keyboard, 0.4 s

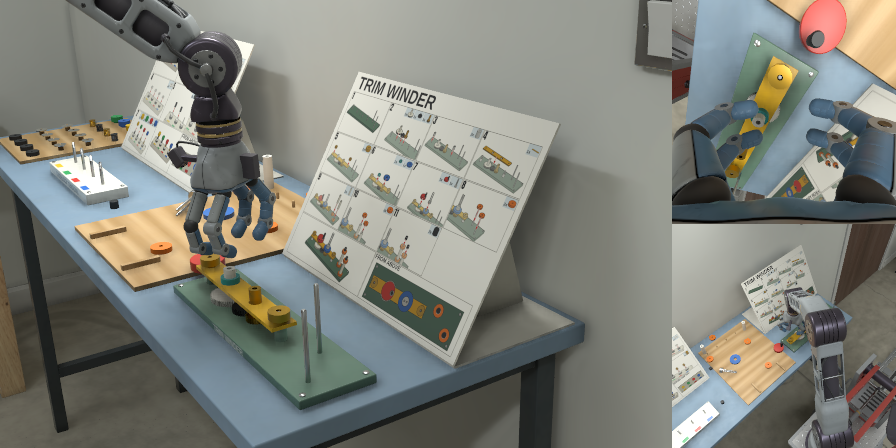R -158 444 1111, 4 100 -1, 49 -1 87, 50, tips 19 -33 132, 18 33 133, -18 33 132, -18 -33 132. Base. Camera 1335, -2 35 94, 100 4 0

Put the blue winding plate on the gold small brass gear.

> a21 f4 w90 i1
